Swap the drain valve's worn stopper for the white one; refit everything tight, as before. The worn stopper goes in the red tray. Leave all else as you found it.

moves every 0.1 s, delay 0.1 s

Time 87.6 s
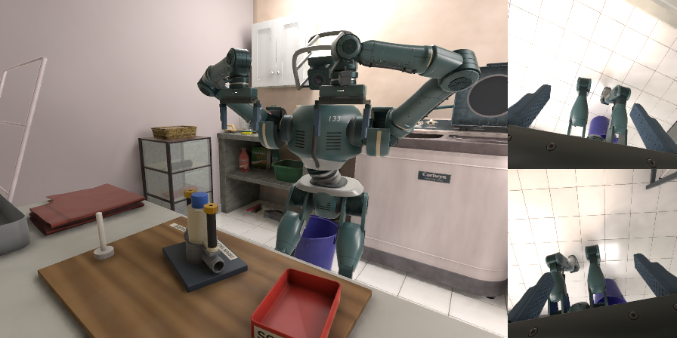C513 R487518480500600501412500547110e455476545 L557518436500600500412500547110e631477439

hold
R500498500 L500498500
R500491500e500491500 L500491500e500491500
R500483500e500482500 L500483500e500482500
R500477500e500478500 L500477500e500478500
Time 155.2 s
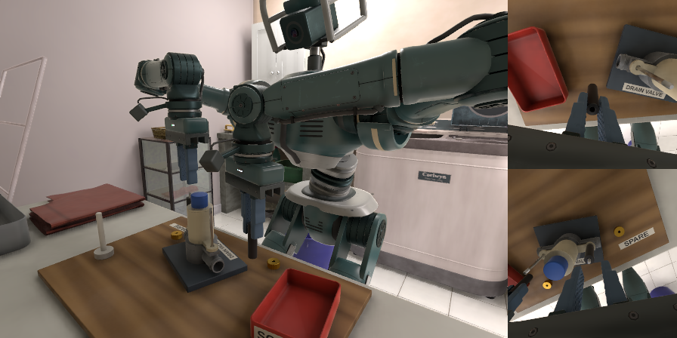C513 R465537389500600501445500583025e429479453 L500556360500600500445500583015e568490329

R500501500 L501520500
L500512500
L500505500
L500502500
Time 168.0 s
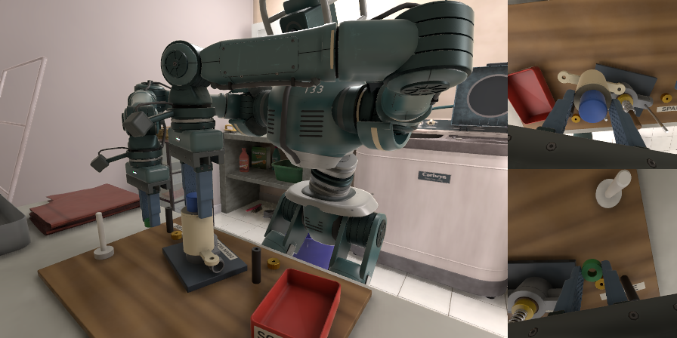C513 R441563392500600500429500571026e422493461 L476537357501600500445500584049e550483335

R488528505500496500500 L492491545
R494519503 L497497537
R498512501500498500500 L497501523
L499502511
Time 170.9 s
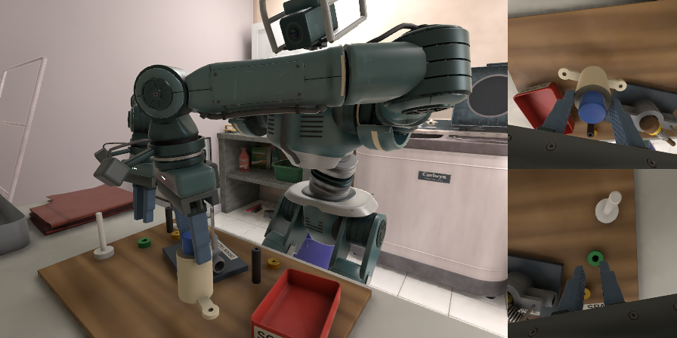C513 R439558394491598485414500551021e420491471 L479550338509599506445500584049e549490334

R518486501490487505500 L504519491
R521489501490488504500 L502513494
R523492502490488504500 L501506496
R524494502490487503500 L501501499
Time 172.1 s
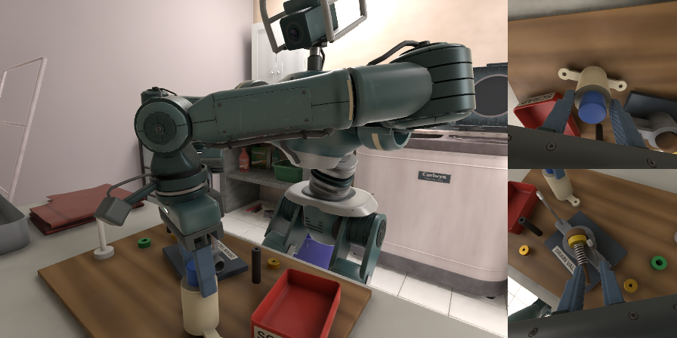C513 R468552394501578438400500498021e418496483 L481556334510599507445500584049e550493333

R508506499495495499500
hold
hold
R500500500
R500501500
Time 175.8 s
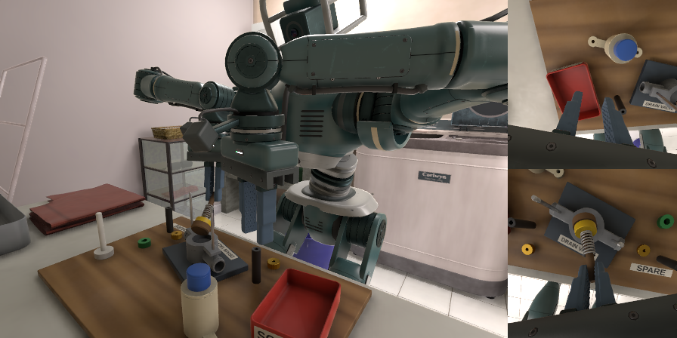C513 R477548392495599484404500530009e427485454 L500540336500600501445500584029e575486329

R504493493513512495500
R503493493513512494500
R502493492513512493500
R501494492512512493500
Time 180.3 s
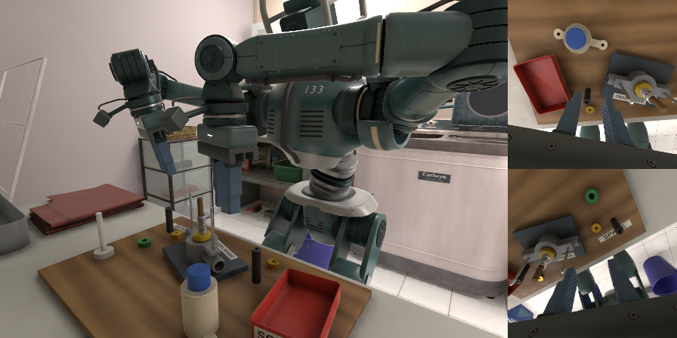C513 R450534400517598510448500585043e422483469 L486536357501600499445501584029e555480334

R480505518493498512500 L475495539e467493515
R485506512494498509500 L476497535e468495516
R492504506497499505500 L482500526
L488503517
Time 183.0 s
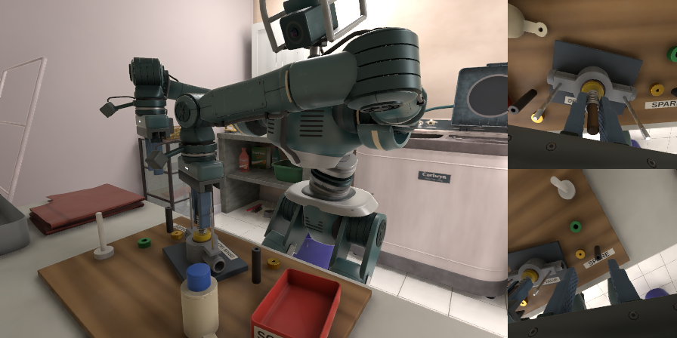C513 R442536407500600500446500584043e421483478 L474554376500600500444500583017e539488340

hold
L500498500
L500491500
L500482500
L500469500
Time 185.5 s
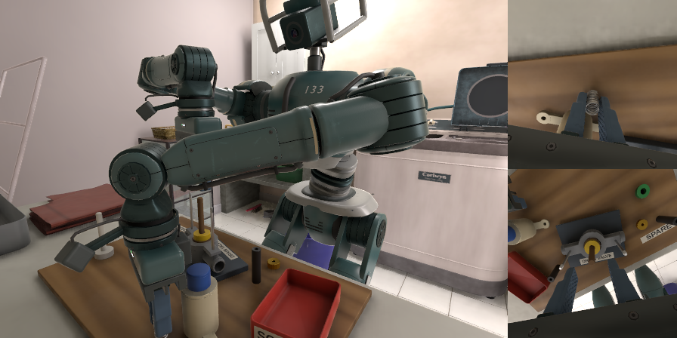C513 R472536378500600500446500584043e435479442 L467570330500600500445500584017e541501337

hold
hold
hold
R499501499
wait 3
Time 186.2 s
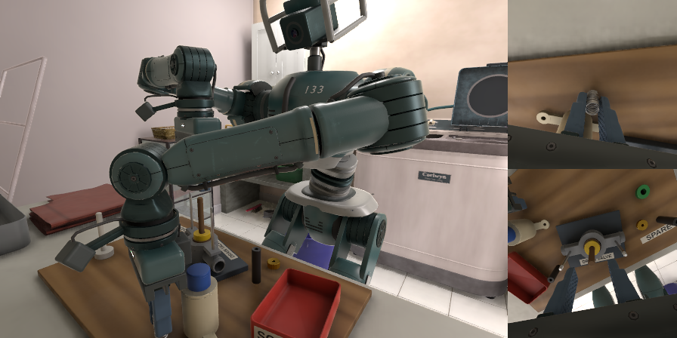C513 R472536377500600500446500584043e435479442 L467570330500600500445500584017e541501337

R500508500500499500500
R501519500e499505499
R500533500
R500541499
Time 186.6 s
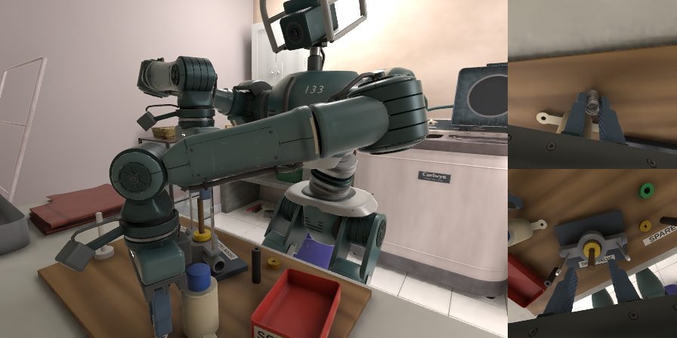C513 R472542377500600500445500584043e435481441 L467570330500600500445500584017e541501337

R500541499
R500533500
R500523500
R500513500
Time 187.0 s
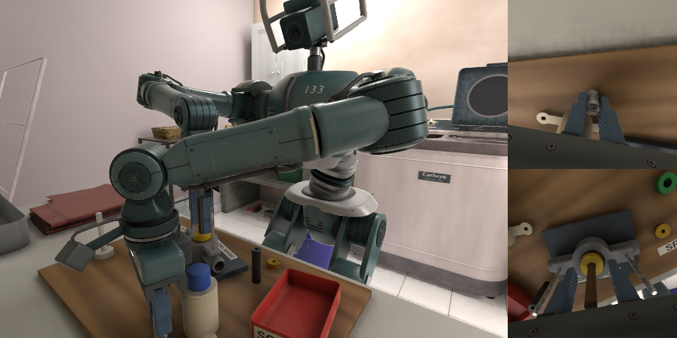C513 R473558378500600500445500584043e434489440 L467570330500600500445500584017e541501337

R499506500
hold
hold
R500500499500500500460
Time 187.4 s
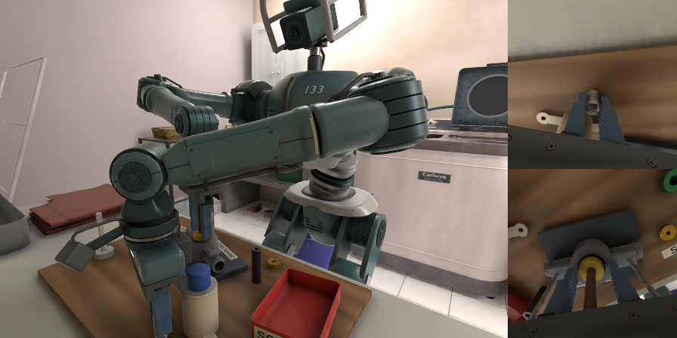C513 R472561378500600500445500583043e434491439 L467570330500600500445500584017e541501337

R500500499500500500460
R500500500500500500460
hold
R500499500 L500502500500500500511
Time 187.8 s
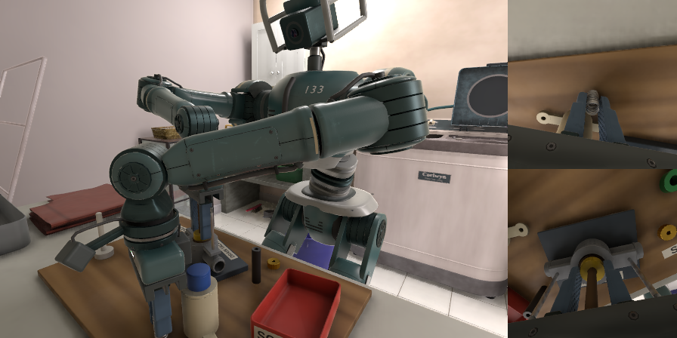C513 R472561378500600500445500584031e434491439 L467570330500600500445500584017e541501337

R500493500
R500484500
R500470500
R500460500
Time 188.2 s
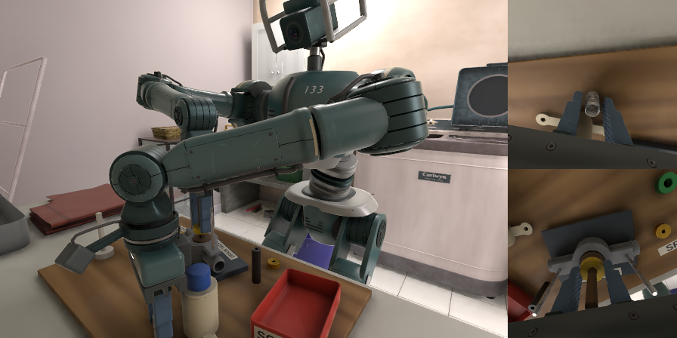C513 R472556378500600500445500584031e434489440 L467571329500600500445500584028e541501337

R500457500
R498461500e503480504 L500499501
R487472501e499485508 L500491500
R474484503e494492513 L500480500
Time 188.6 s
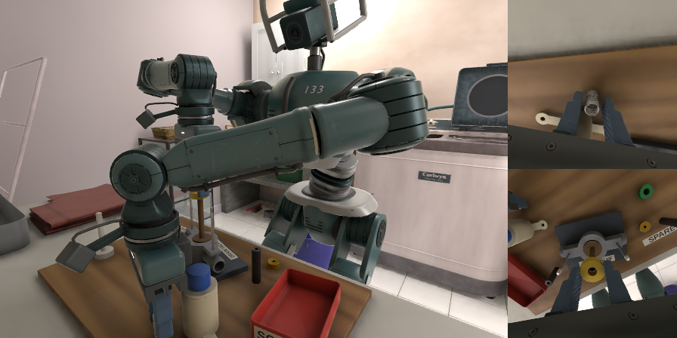C513 R471538377500600500445500583031e435481442 L467570330500600500445500584028e541501337

R461493504e489501517 L500467505
R453498504e487505519 L501458511500500500493
R450503505 L502458522
R451505505 L504463533
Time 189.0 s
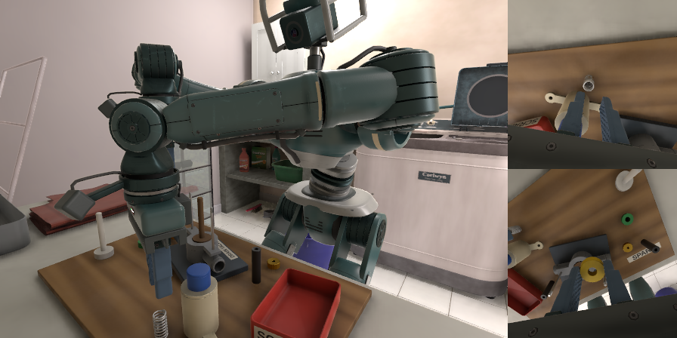C513 R454535379501600500445500583031e430480449 L468555333500600500445500584021e542494337

R450507505 L505468540
R451508505 L506473544
R453509505500500501500 L506477547500499500500
R457510504 L506480548
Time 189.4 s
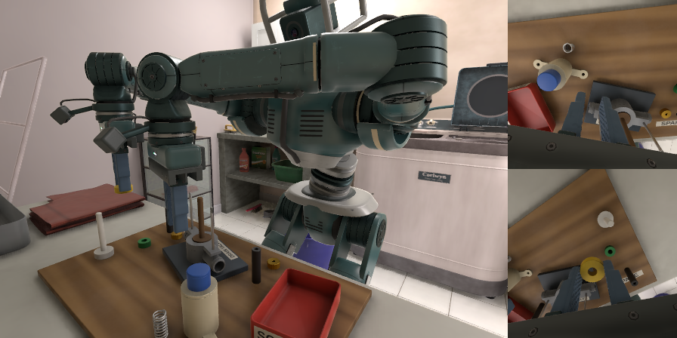C513 R432538382501600500445500583031e426484455 L470541352500600500445500584021e544485337

R467510503 L506484548
R480509502 L506487546
R491505501 L505494535
L503499523e494494506
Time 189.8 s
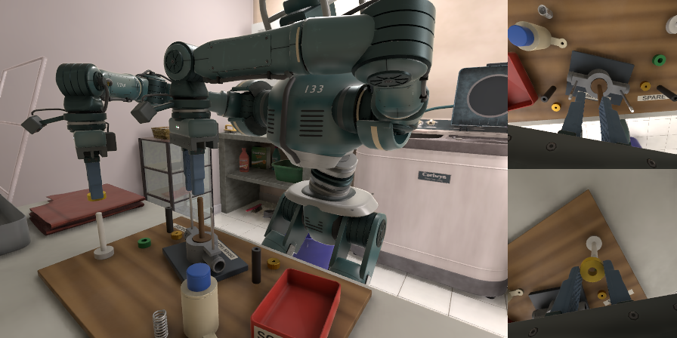C513 R419542383500600500445500583031e425487457 L473535372500600499445501583021e542480340

L501501511
R500500500 L500500504501500500500
hold
hold
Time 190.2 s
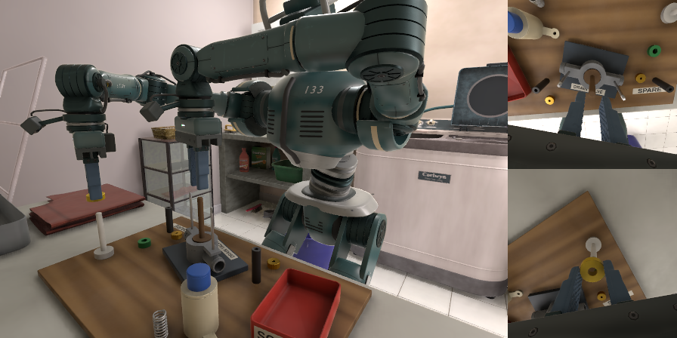C513 R419542383500600500445500583031e425487457 L473535377500600500444500583021e540478342

R500504501 L500508500
R500509502 L500516500
R500512501 L500521500
R500512501 L500522500
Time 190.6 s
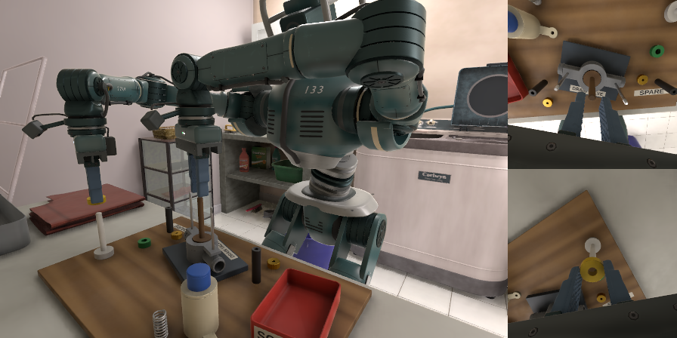C513 R419545384500600500445500584031e424488458 L473540377500600500444500583021e540480341

R500512501e499503502 L501517500
R500513500e500501500 L501511500500500500479
R501520500e499508500 L500505500
R500528500e499512498
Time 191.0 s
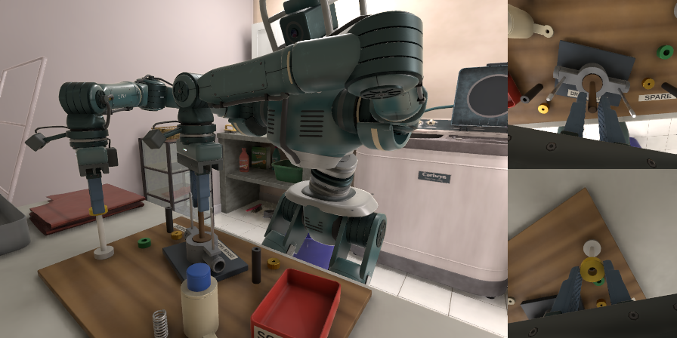C513 R419553384500600500445500583031e424491458 L474546377500600500444500583011e539484340

R500536500e499517499
R500537499e500517496 L500500500
R500529499e500514499
R500518500499500500512e500509499 L500499500e501498500
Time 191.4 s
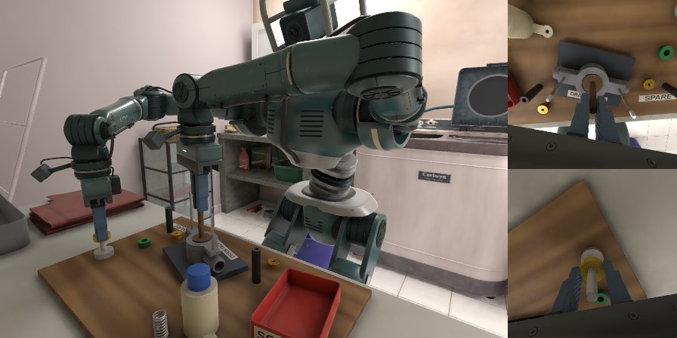C513 R419567384500600500445500583031e424498456 L473546377500600500444500583009e539483340

R500508500 L500492500
R500502500500500500500 L500482500
R500499500 L501468498
L503459497
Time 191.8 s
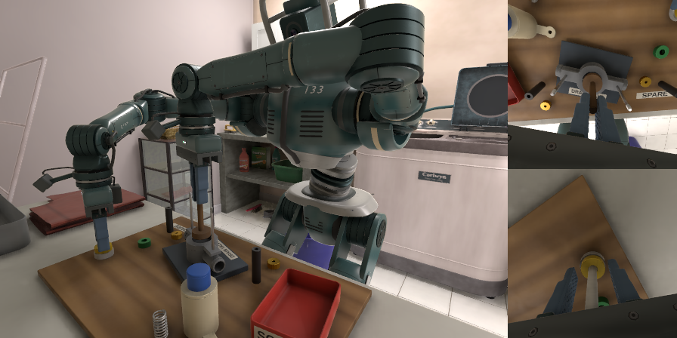C513 R419570384500600500445500584043e424499456 L474538376500600500444500583009e540480341

L509454492
R500499500 L516456486
R500493500 L525467478
R500485500 L533482472e537493487
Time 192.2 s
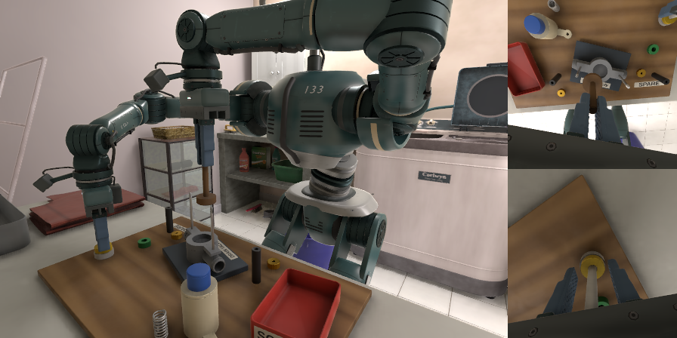C513 R419569384500600500445500583043e424499456 L479522372500600500445500583009e545474340

R500474500 L538497469
R500465500 L539509469
R500461500 L537519470
R500462500500500500478 L536524471
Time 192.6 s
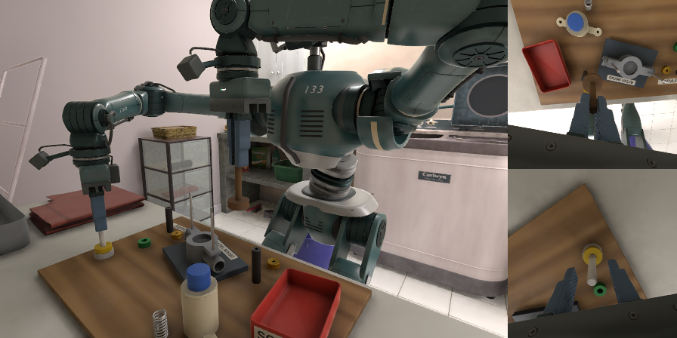C513 R419557384500600500445500584043e424494458 L496522359499600500445499583009e564475334

R501471500 L534527472
R501482501 L532529473e538515496
R500491501 L530531475
L527530478499501500500
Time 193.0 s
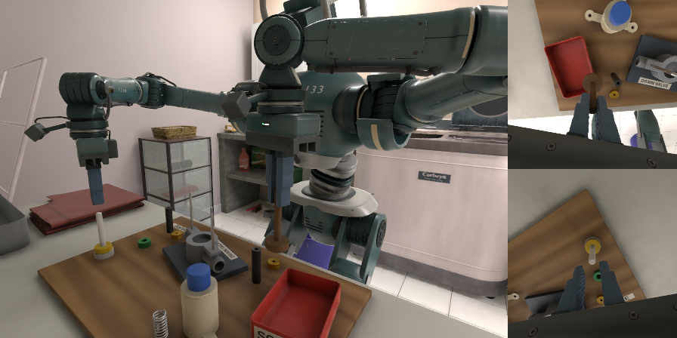C513 R419545384500600500445500584021e424488459 L512536345500600501445499583009e586485330

L520524484
L513517490
L506509496
hold
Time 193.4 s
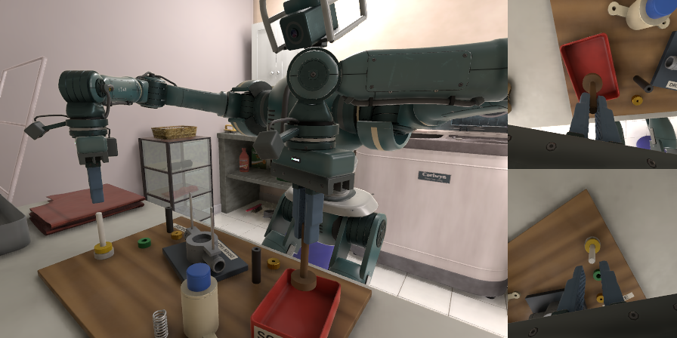C513 R419545384500600500445500584021e424488459 L518544340500600500445500584009e593489330

hold
hold
hold
R502507500 L500507500
R502515501 L500515500
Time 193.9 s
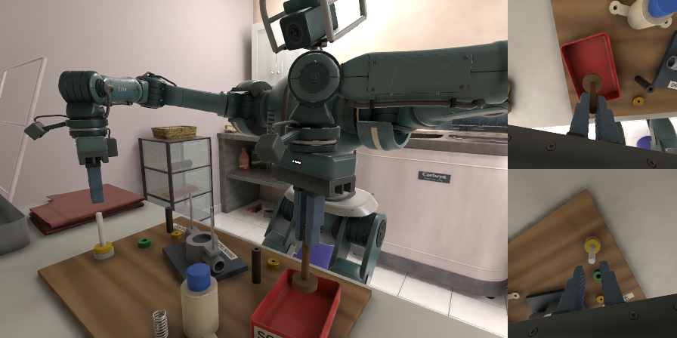C513 R419545384500600500445500584021e424488459 L518544340500600500445500584009e593489330

R501521501 L501521500
R500522500 L501522501
R500517500 L500517501
R500511500 L500511500
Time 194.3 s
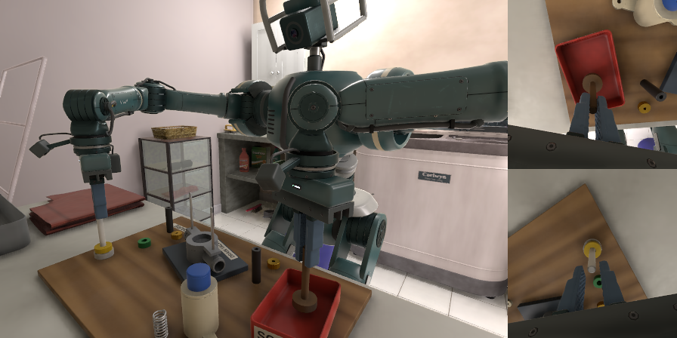C513 R420554384500600500445500584021e424492459 L519553340500600500445500584009e593493330

hold
L500501500
R500500500 L500500500
R500500500500500500479 L500500500500500500512
hold
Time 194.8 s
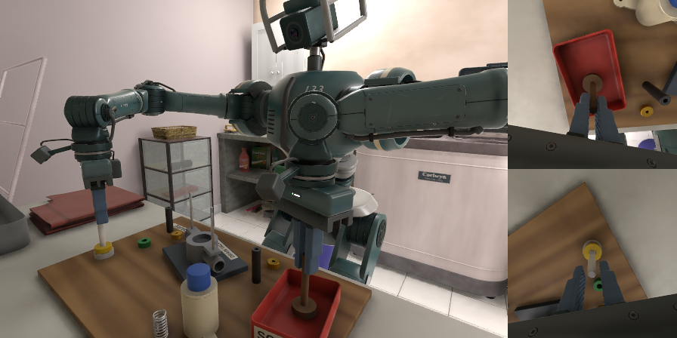C513 R420556384500600500445500584021e423493458 L518555340500600500445500584009e593494329

hold
hold
hold
hold
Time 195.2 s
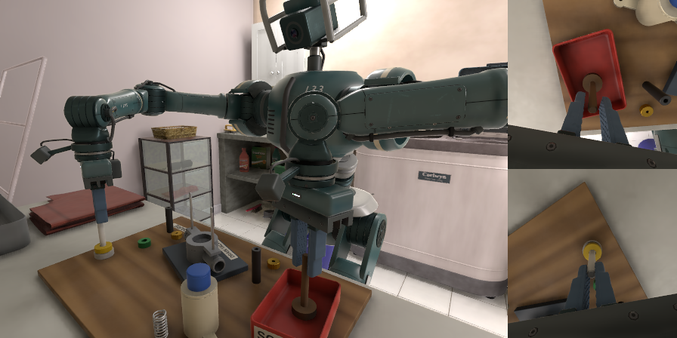C513 R420556384500600500445500584009e423493458 L519555340500600500445500584021e593494329

R504498500 L500495500
R512495499 L500487500
R524490497 L498480499
R537485495 L494475499
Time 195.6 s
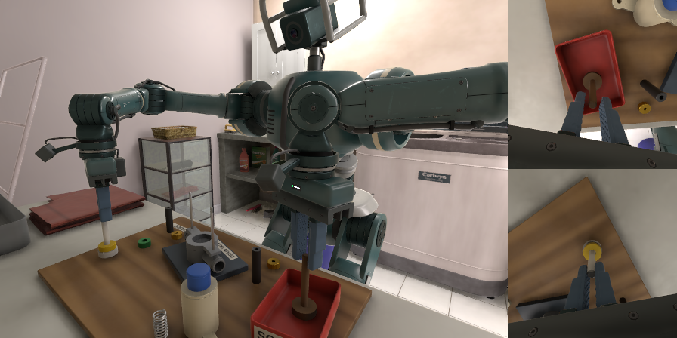C513 R424555384500600500445500584009e424493458 L518551340500600500445500584021e593493330

R546482494e506485490 L482478496e482487499
R549481494 L467487493e465487498
R550481494501500499500 L456495491500500499507
R550482494 L451500491
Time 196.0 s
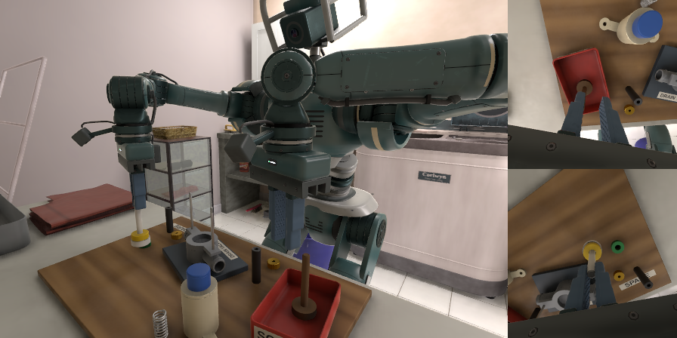C513 R444547381499600500445500584009e426487454 L508544338500600500445500584022e585488329

R550482494 L450504490
R550484494 L450507490
R543488495 L451510490
R531495496 L451514490
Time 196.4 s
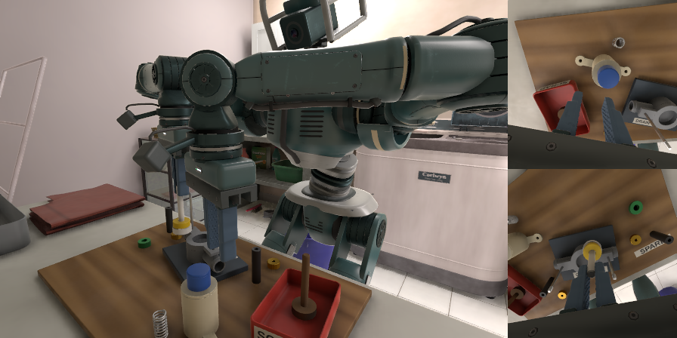C513 R468539378499600500445499584009e433481444 L483546333501600500445500584028e558489331

R517498498 L456519491
R507500499 L465525493
L478527495
R500500500 L490525497
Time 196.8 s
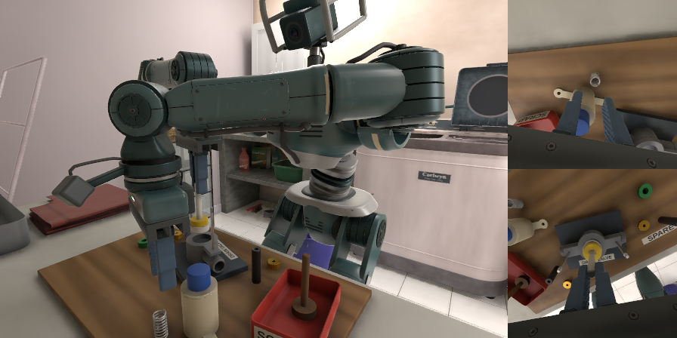C513 R473538378500600500445500583009e435481441 L468555330501600500445500584028e542495337

L498518499
hold
hold
hold
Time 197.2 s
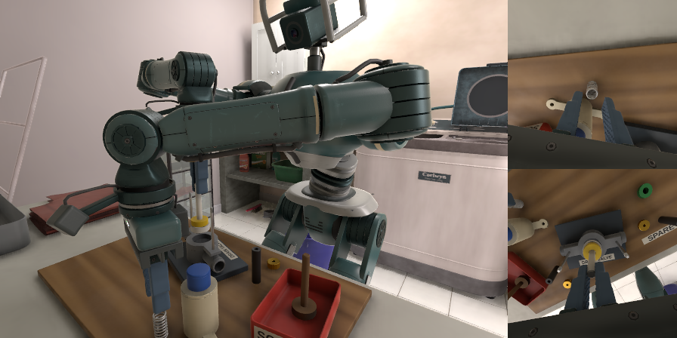C513 R473538378500600500445500583009e435481442 L467560330500600500445500584028e541498337

R499506499 L500507499
R498512499 L500514499
R499516500 L500519500
R499517500 L500520501
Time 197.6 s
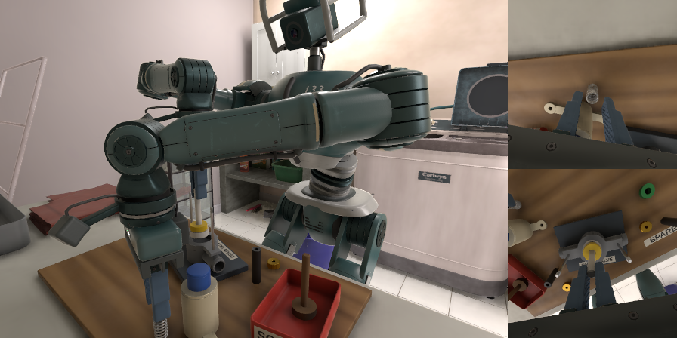C513 R472543377500600500445500584009e434483441 L467565329500600500445500584028e541500337

R500514500e500503499 L500516501
R499517499 L500511499
L499507498
hold
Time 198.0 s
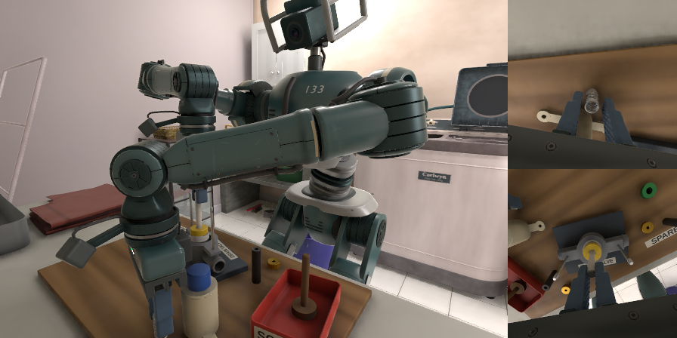C513 R472543377499600500445500584009e435482441 L467570330500600500445500584028e541503337

L499501499
R499518499500499499512 L499500499501500500472
hold
R499515499
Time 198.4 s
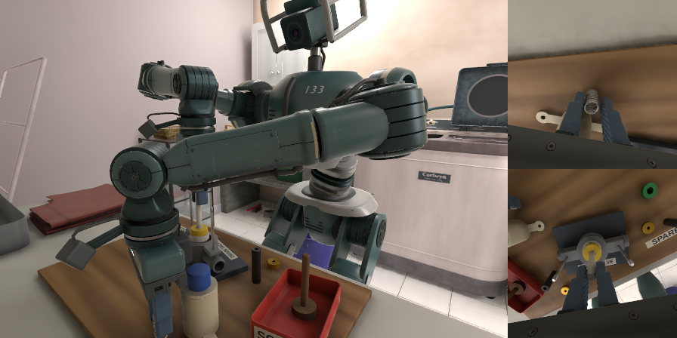C513 R472548377499600500444499583021e434484441 L467570330500600500445500584018e541503337

hold
R500496501 L500499500
R500490500 L500494500
R499482500 L500485501
